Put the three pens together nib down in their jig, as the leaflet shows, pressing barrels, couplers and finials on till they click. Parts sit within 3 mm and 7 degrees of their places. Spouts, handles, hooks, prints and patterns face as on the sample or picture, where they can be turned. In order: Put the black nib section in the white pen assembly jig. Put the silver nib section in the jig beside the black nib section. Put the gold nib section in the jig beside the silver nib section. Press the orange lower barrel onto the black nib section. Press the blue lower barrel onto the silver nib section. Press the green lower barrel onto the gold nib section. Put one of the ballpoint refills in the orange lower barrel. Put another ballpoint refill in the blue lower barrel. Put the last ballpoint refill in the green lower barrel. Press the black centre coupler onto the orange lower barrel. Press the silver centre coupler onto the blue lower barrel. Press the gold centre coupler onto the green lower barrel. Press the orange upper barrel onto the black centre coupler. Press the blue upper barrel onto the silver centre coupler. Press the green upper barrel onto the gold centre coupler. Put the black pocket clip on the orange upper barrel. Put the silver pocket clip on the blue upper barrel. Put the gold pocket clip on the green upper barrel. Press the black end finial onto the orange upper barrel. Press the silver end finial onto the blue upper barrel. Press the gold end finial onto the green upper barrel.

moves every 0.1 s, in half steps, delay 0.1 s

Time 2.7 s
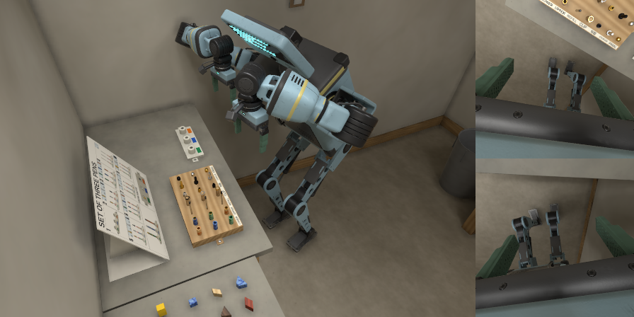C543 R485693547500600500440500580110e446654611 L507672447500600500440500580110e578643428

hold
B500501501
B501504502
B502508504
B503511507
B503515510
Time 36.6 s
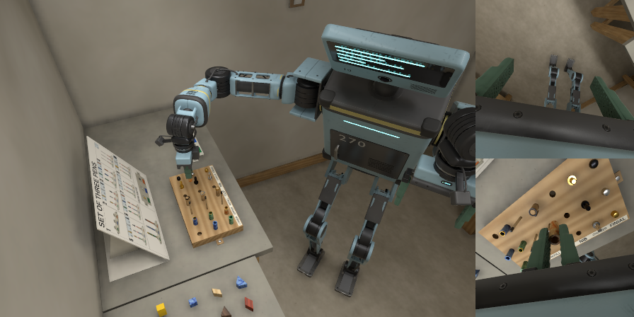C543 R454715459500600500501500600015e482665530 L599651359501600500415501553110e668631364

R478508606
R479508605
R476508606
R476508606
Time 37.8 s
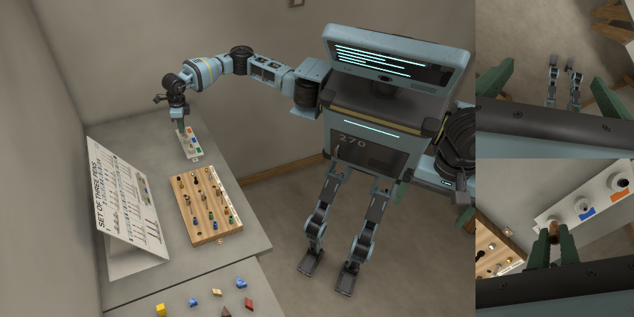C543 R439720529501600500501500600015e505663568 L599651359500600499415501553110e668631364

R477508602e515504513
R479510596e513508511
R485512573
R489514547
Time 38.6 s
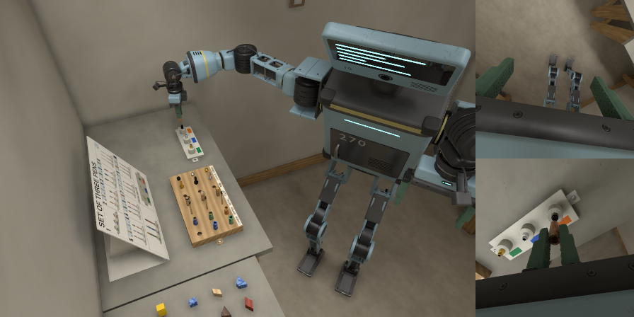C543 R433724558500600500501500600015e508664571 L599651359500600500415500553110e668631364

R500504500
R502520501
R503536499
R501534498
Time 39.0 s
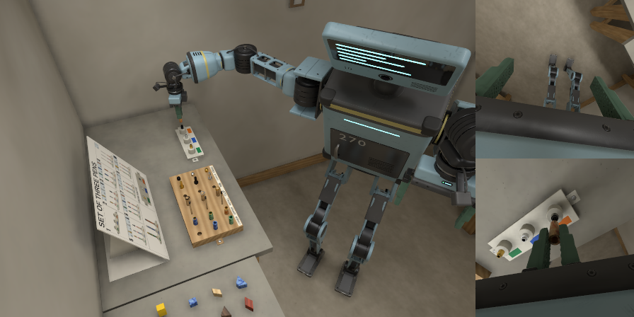C543 R434726558501600500501500600015e508664572 L599651359500600500415500553110e668631364

R500522500
R501518503
R499520504
R499526504e499508497
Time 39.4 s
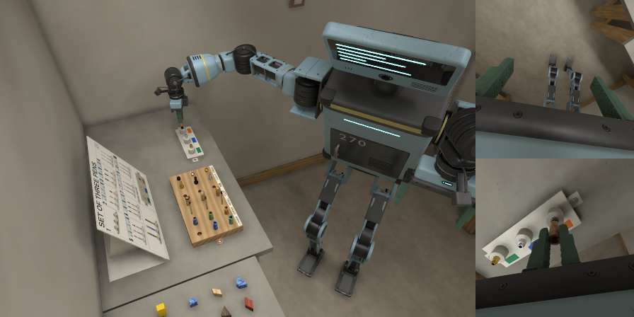C543 R434731558500600500501500600015e508664571 L600651359500600500415500553110e668630364

R498530506e499510497
R498530506e501506498
Re501504498
R498530506503500499500
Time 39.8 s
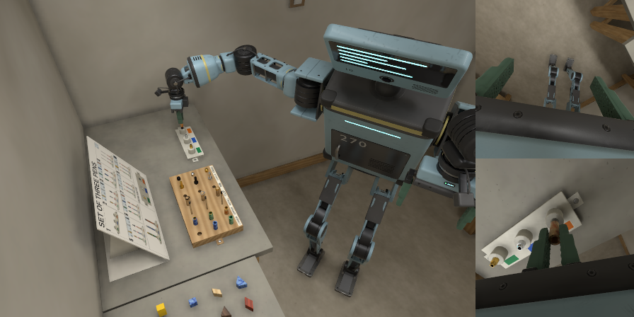C543 R434732558499600499501501600015e508665571 L600651358500600500415500553110e668631364

hold
R501526504
R501514503
R502500501501500498512
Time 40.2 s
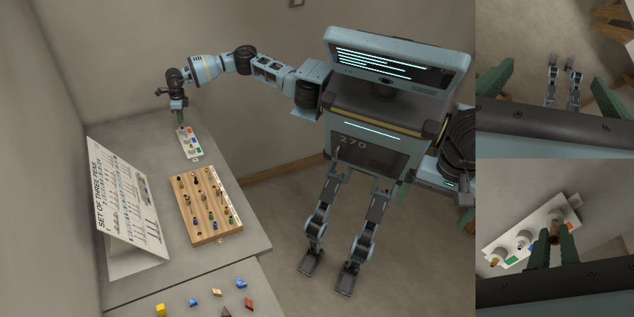C543 R434732558499600499501501600015e508665571 L600651359500600500415500553110e668632364

R503498499501500498500
R501496498
hold
hold
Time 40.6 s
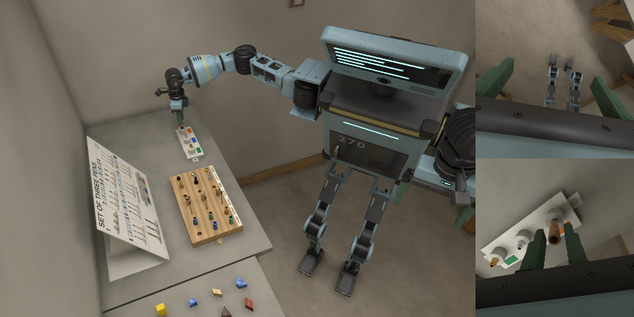C543 R434731558500600500501500600027e508665571 L599651359500600500415500553110e668632364

R500492500
R500482500
R500472500
R501466496
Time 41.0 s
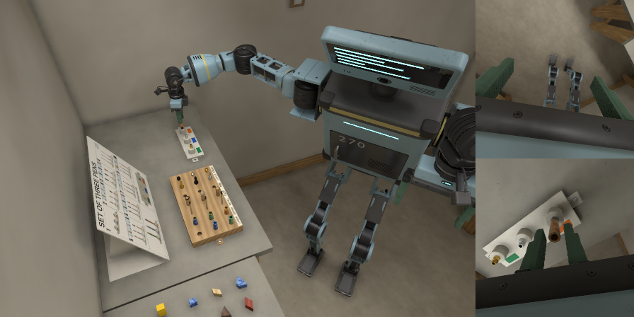C543 R434729558500600500501500600027e509664572 L599651359500600500415500553110e668632364

R508470475
R517478449e501500503
R523488423e498502499
R528496406e493500496
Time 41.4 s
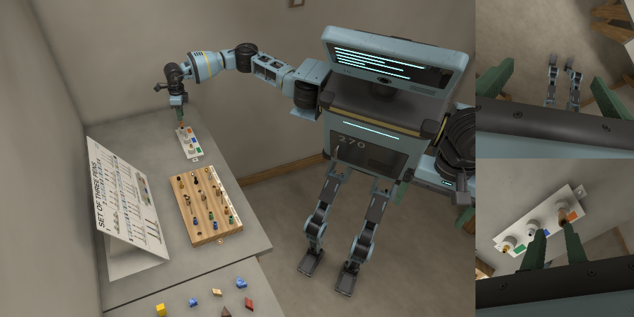C543 R436723552500600500501500600027e509663572 L599651359500600500415500553110e668631364

R533500399e490502492
R533500399e483500486
R532500401e477504480
R530498400
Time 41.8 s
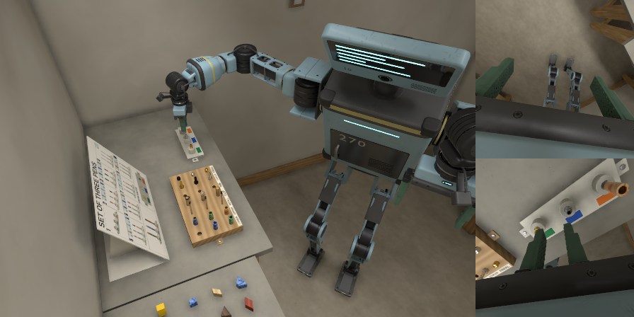C543 R442722531499600500501500600027e507663571 L599651359500600500415500553110e668631364

R530500400
R533502399
R533500399
R533500399
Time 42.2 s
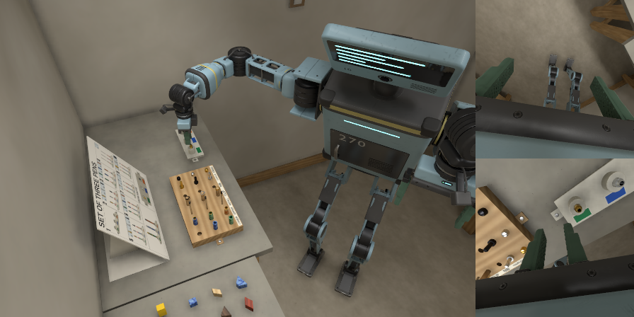C543 R449722509499600500501500600027e501663564 L599651359500600500415500553110e668631364

R530500400
R530500400
R532500401
R532498401
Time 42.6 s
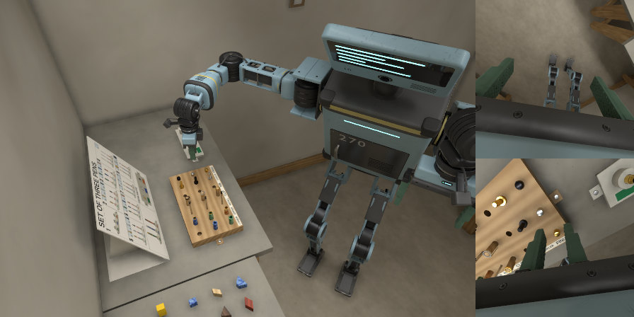C543 R455722487500600500501500600027e492664553 L599651359500600500415500553110e668631364

R532500401
R532500401
R530500400e468500416
R530500400
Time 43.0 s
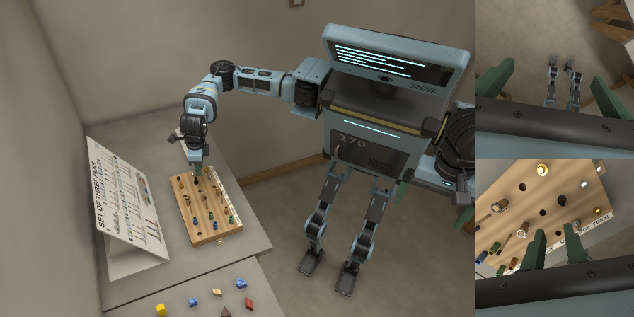C543 R462722465500600500501500600027e484665538 L599651359500600500415500553110e668631364

R530498400
R532500401
R532504401
R532508401
